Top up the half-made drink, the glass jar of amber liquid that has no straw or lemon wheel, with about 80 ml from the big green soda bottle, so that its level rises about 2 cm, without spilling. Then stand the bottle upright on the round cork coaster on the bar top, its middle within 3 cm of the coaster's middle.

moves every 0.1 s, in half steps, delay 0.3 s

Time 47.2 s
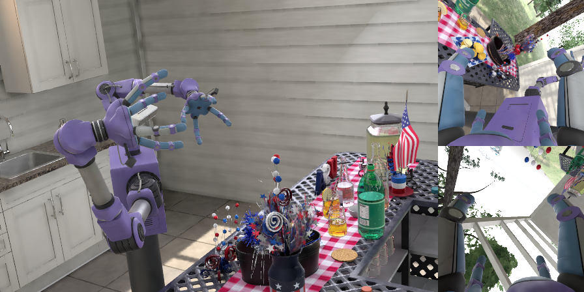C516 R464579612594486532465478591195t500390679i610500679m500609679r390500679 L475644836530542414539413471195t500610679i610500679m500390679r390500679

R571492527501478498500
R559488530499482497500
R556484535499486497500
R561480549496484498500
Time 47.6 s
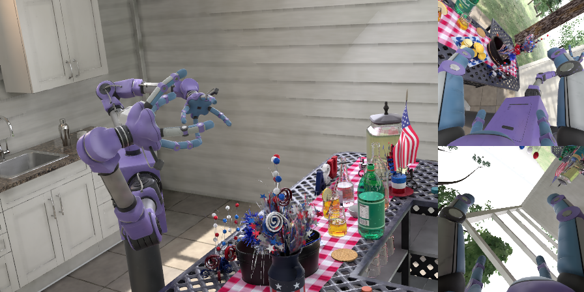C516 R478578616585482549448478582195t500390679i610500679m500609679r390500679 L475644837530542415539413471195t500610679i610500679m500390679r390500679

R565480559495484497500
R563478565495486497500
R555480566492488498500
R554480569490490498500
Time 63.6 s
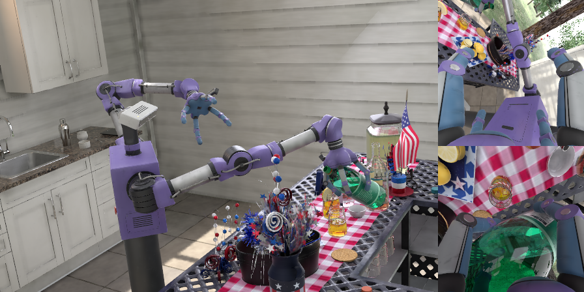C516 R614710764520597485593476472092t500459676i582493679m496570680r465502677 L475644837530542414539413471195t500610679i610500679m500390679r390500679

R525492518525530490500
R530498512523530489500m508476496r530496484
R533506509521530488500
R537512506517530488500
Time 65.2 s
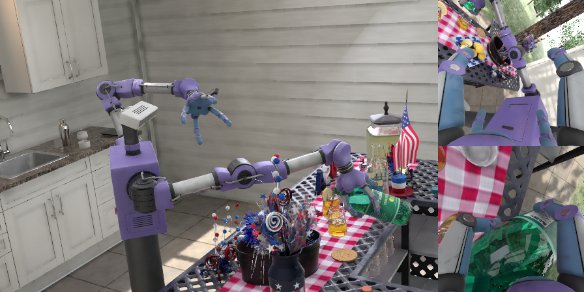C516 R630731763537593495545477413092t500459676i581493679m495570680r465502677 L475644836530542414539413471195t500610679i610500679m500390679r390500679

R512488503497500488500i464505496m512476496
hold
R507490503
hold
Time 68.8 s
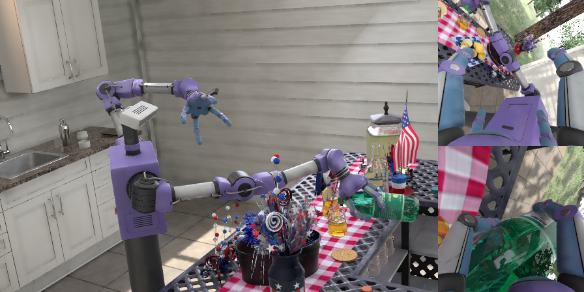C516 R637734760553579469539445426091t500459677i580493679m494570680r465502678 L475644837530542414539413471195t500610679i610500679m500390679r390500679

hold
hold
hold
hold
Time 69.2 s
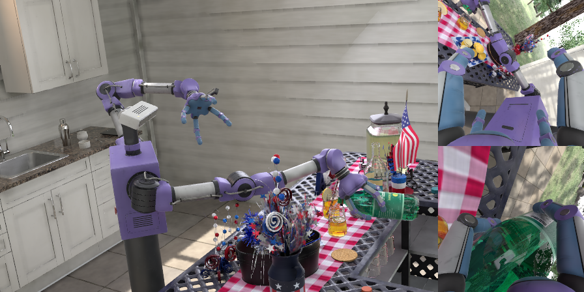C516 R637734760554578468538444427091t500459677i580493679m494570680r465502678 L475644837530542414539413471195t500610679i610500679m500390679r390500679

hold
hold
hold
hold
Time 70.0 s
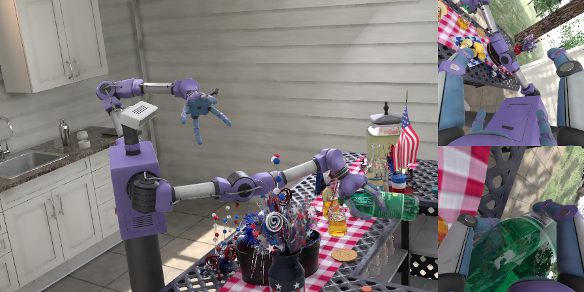C516 R637734760554578468538444427091t500459677i580493679m494570680r465502678 L475644837530542414539413471195t500610679i610500679m500390679r390500679

R498492508532506502500
R497486507522504501500
R495480506511500501500
hold
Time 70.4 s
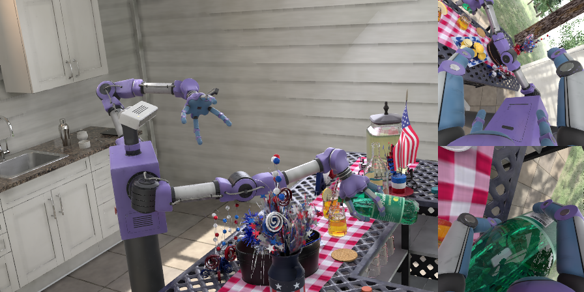C516 R636736762548586485537465414091t500459677i579494679m493570680r465502678 L475644837530542414539413471195t500610679i610500679m500390679r390500679

hold
R504492502
hold
hold
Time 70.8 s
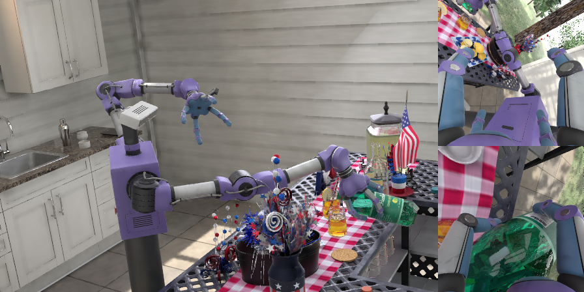C516 R634735763545589490538471412091t500460677i579494679m493570680r465502678 L475644837530542414539413471195t500610679i610500679m500390679r390500679

hold
hold
R504490502497500492500
hold
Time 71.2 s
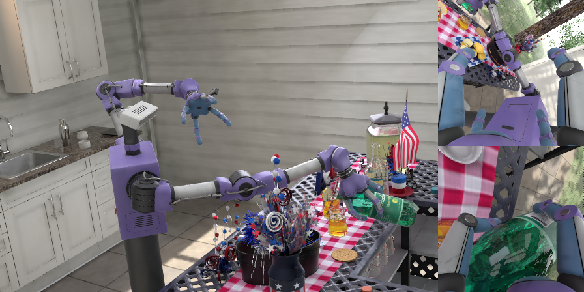C516 R634735763545589490538471412091t500460677i579494679m493570680r465502678 L475644837530542414539413471195t500610679i610500679m500390679r390500679

hold
R505488503
hold
hold
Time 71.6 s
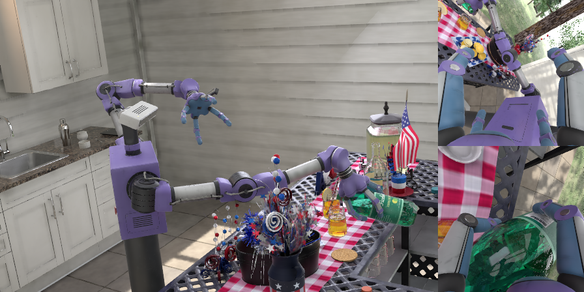C516 R634735763546588490538470413091t500460677i579494679m493570680r465502678 L475644837530542414539413471195t500610679i610500679m500390679r390500679

hold
hold
hold
hold
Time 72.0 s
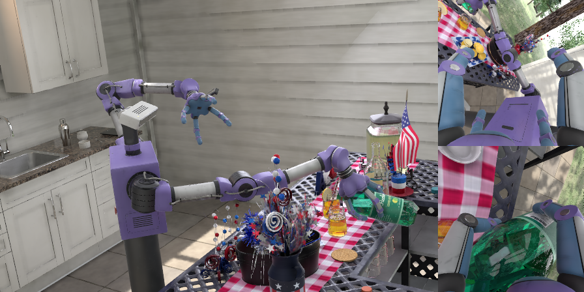C516 R634735763546588490538470413091t500460677i579494679m493570680r465502678 L475644837530542414539413471195t500610679i610500679m500390679r390500679

hold
hold
hold
hold
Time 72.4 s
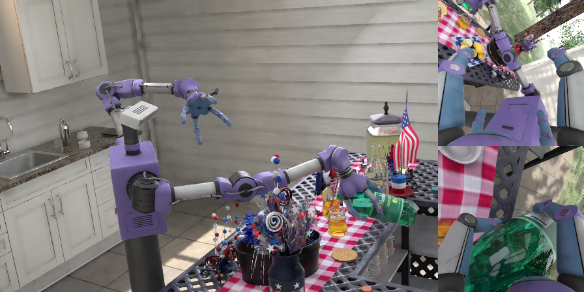C516 R634735763546588490538470413091t500460677i579494679m493570680r465502678 L475644837530542414539413471195t500610679i610500679m500390679r390500679

hold
hold
hold
hold
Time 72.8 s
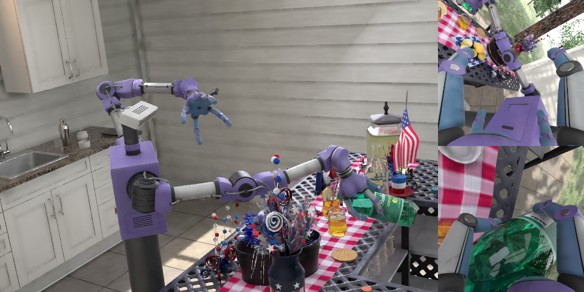C516 R634735763546588490538470413091t500460677i579494679m493570680r465502678 L475644837530542414539413471195t500610679i610500679m500390679r390500679

R501482503500500496500
R496472503502498496500
R491452500503494499500
R484440501505490504500
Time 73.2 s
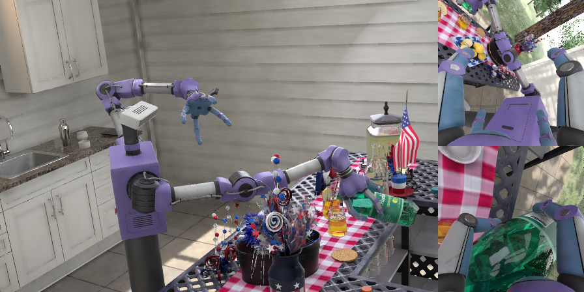C516 R634734763545589490538471412091t500460677i579494679m493570680r465502678 L475644837530542414539413471195t500610679i610500679m500390679r390500679

R476420500506484507500
R466412497504476511500
R461420488499472513500
R461438480491470514500
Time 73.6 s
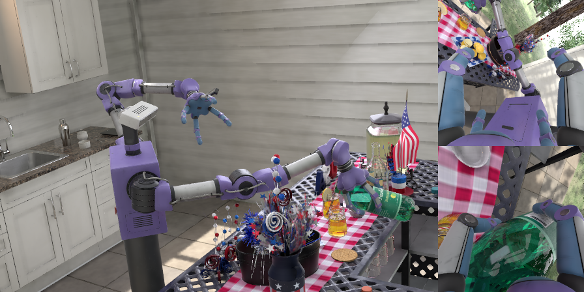C516 R630724763540592497546477414091t500460677i579494679m493570680r465502678 L475644837530542414539413471195t500610679i610500679m500390679r390500679

R464462474485470513500
R465476470482470511500
R470486466479472512500
R473490463477472511500
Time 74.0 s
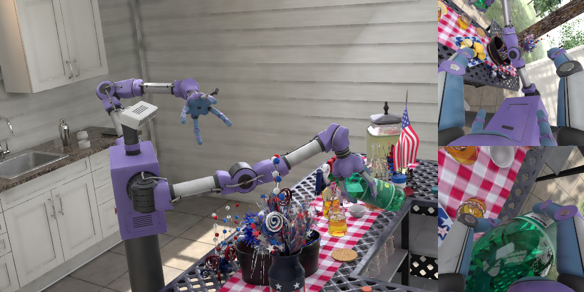C516 R621713759527596500566481427091t500460676i579494679m493570680r465503678 L475644837530542414539413471195t500610679i610500679m500390679r390500679

R474492461475474510500
R476492462478474510500
R477490460477474511500
R477488459477474511500
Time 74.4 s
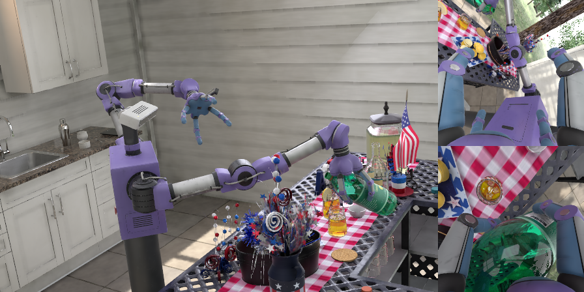C516 R614713750517598489582480446091t500460677i579493679m493570680r465503678 L475644837530542414539413471195t500610679i610500679m500390679r390500679

R479486459477476511500
R481486460479476512500
R481484460478476514500
R481480460480476515500
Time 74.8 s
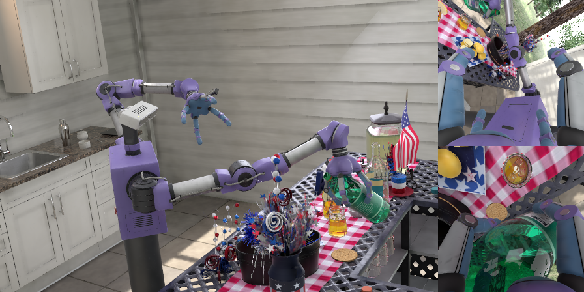C516 R608712741508596475593483466091t500460677i579493679m494570680r465503678 L475644837530542414539413471195t500610679i610500679m500390679r390500679

R483476461480476515500i459509493m505468493r536496481
R485474462482476514500
R486476465482476516500
R486476465483476517500
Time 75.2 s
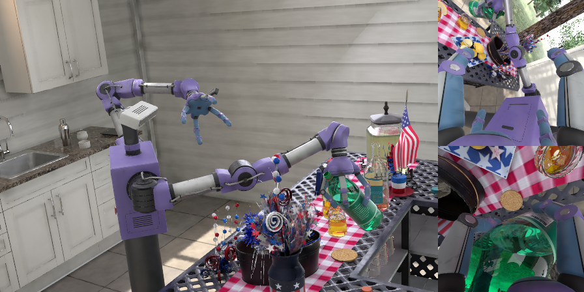C516 R603710732500592460599494486091t500460676i580492679m495570680r465503678 L475644837530542414539413471195t500610679i610500679m500390679r390500679

R487476467485476517500
R490476469485476517500
R492480474486476520500
R494486480486476520500
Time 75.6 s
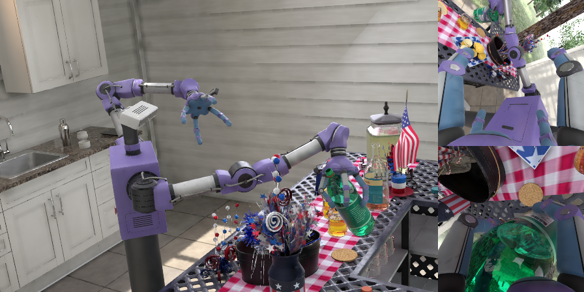C516 R599706723495585447600509504091t500460676i580493679m495570680r466503678 L475644837530542414539413471195t500610679i610500679m500390679r390500679

R497492483488474521500i458510493m504468493r536495481
R499502488491474520500
R503512495491474520500
R507518499492476518500
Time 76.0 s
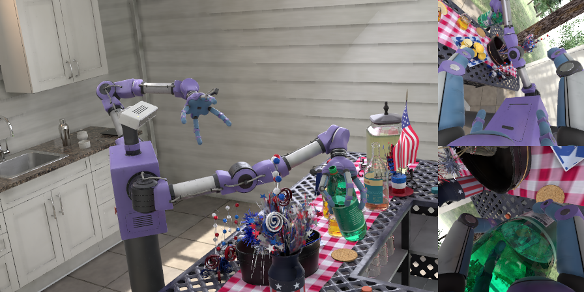C516 R598705717491576436594527520090t500460676i580493679m494570679r466504678 L475644837530542414539413471195t500610679i610500679m500390679r390500679

R508518502493480514500
R508516502497484512500
R505510503499488506500
R504500502501492503500
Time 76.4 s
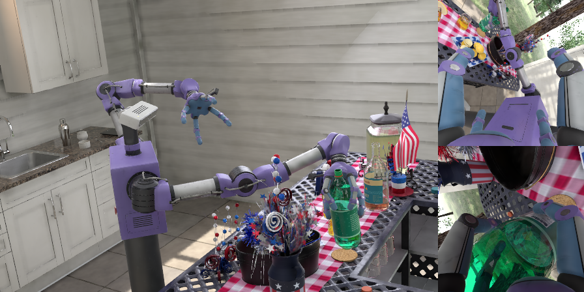C516 R598709716492570429584543533090t500461676i580495679m493571679r465504678 L475644837530542414539413471195t500610679i610500679m500390679r390500679

R501496503504496502500
R501494503
R501492503504500500500
R499492502506500501500
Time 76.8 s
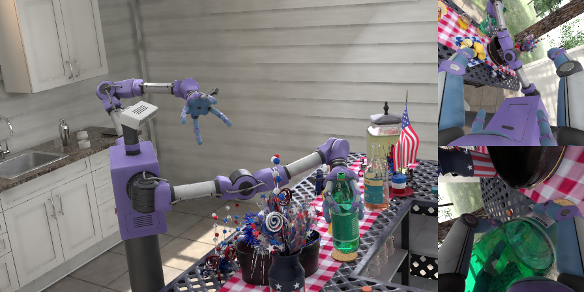C516 R599712716493568427580548537090t500461676i579495679m493571679r465504678 L475644836530542414539413471195t500610679i610500679m500390679r390500679

hold
hold
hold
Rt500519492i458507493m507467493r537494480
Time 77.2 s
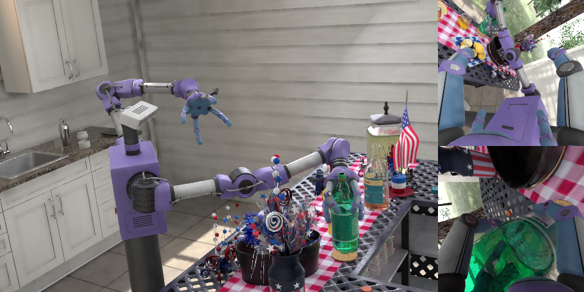C516 R599712716493569428579548538090t500461676i579495679m493571679r465504678 L475644836530542414539413471195t500610679i610500679m500390679r390500679

hold
R499490502504500502500
hold
hold
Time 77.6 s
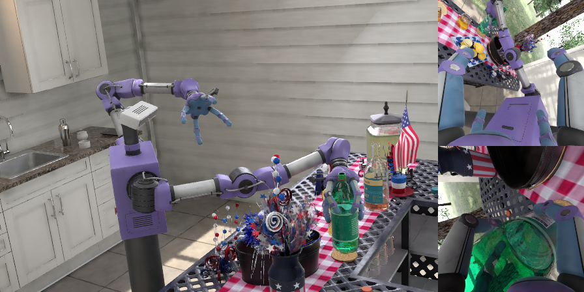C516 R599712716493569428579548538090t500461676i579495679m493571679r465504678 L475644836530542414539413471195t500610679i610500679m500390679r390500679

hold
hold
hold
R498498504503500499500
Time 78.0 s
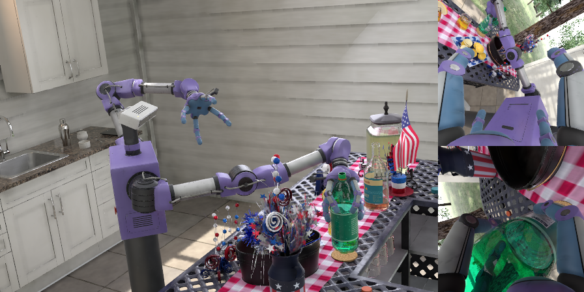C516 R599711716492569428579549538090t500461676i579495679m493571679r466504678 L475644836530542414539413471195t500610679i610500679m500390679r390500679

R498504504500500500500
R499510502499500502500
R499510502
R499508502502500501500
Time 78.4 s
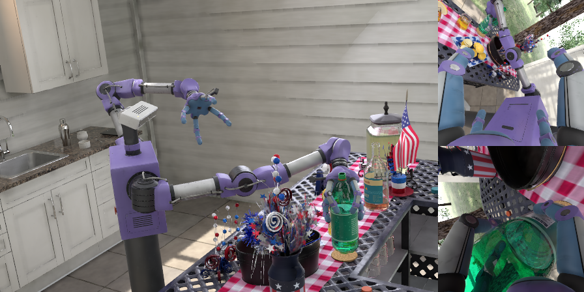C516 R599713716492568428579549538090t500461676i579495679m493571679r466504678 L475644836530542414539413471195t500610679i610500679m500390679r390500679

R501508503
R501502503
R499498502
hold
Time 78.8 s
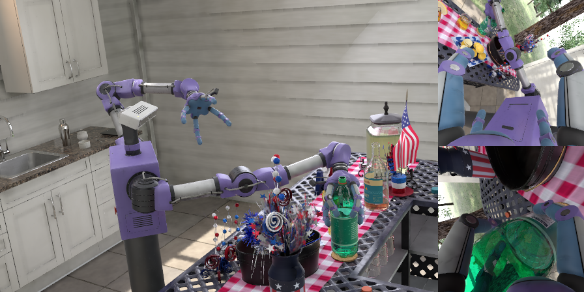C516 R599716716491567426578551537090t500461676i579495679m493571679r466504678 L475644837530542414539413471195t500610679i610500679m500390679r390500679

R499494502i458506493m508467493
hold
hold
hold
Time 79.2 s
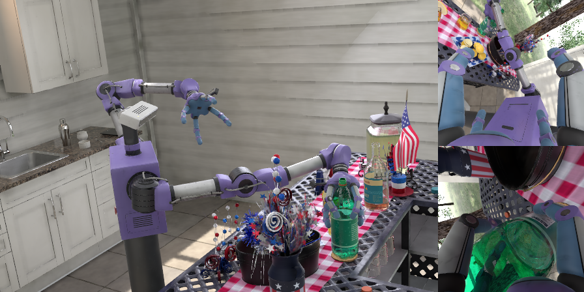C516 R599717716491567427578551537090t500461676i579495679m493571679r466504678 L475644837530542414539413471195t500610679i610500679m500390679r390500679

R501496503
R501498503
hold
hold
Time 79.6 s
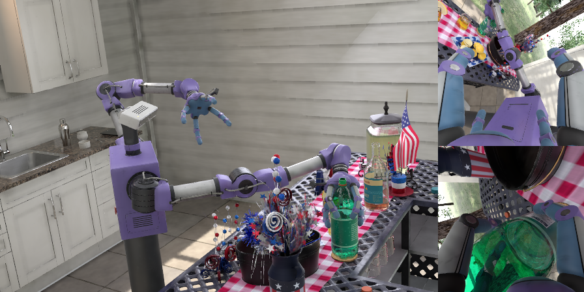C516 R599717716491567427578551537090t500461676i580495679m493571679r466504678 L475644837530542414539413471195t500610679i610500679m500390679r390500679

R499498502
R499500502
hold
hold
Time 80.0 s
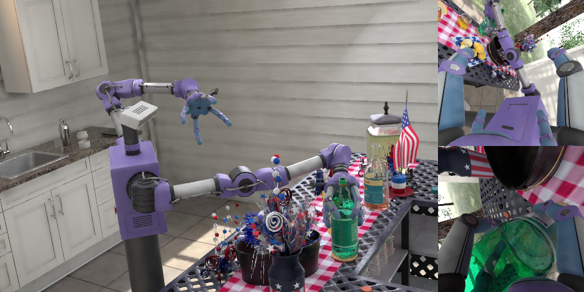C516 R599717716491567427578551537090t500461676i579495679m493571679r466504678 L475644837530542414539413471195t500610679i610500679m500390679r390500679

R499494502
hold
R501494503
hold
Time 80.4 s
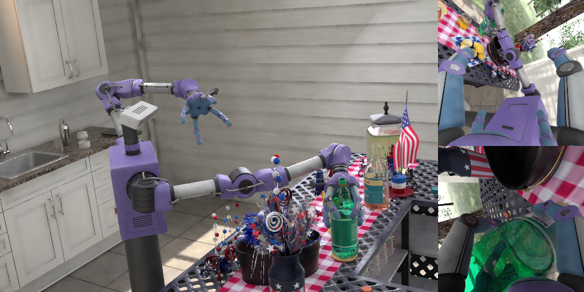C516 R599717716491567427578550537090t500461676i579495679m493571679r466504678 L475644837530542414539413471195t500610679i610500679m500390679r390500679

R499492502
hold
hold
R499494502
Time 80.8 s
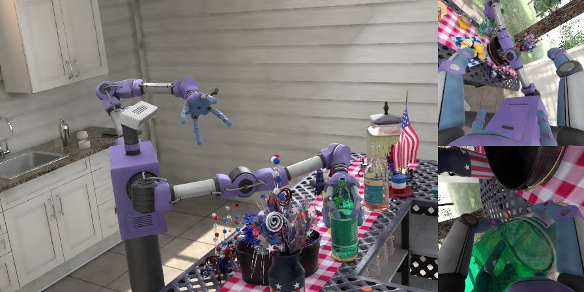C516 R599717716491567427578551537090t500461676i579495679m493571679r466504678 L475644837530542414539413471195t500610679i610500679m500390679r390500679

Ri458507493m509467493r537493479
R499492502
hold
hold
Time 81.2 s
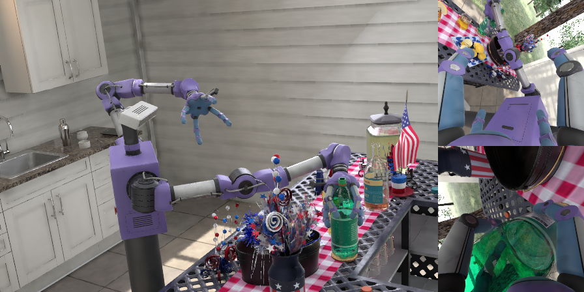C516 R599717716491567427578550537090t500461676i579495679m493571679r466504678 L475644837530542414539413471195t500610679i610500679m500390679r390500679

hold
hold
R499492502
R500498500500500500500t500510496i478504499m504483498r520496491
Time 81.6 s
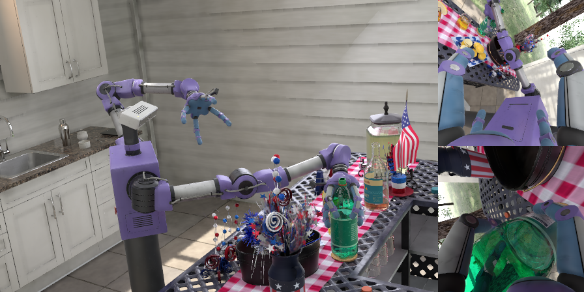C516 R599717716491567427578551537090t500461676i580495679m494571679r466504678 L475644837530542414539413471195t500610679i610500679m500390679r390500679

Rt500501500i500500501m500500501r501500500
Rt500498500i502500500m500502500r498500500
Rt500496500i503500500m500503500r496500500
Rt500483500i509502499m503509499r484498499
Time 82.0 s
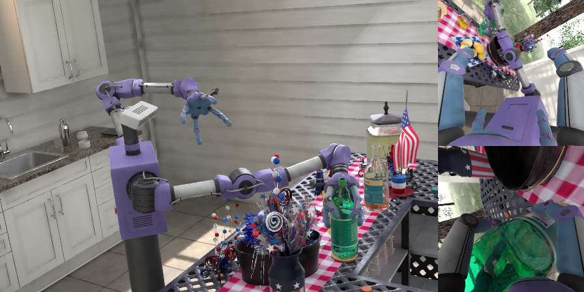C516 R599717716491567426578551536093t500460677i581494679m493573679r465504679 L475644837530542414539413471195t500610679i610500679m500390679r390500679

Rt500470501i522505499m505522499r462496499
Rt500456501i529506499m506536498r450496499
R500504500t500457501i519504500m505525500r451498500
Rt500462500i507501500m502515499r464499500
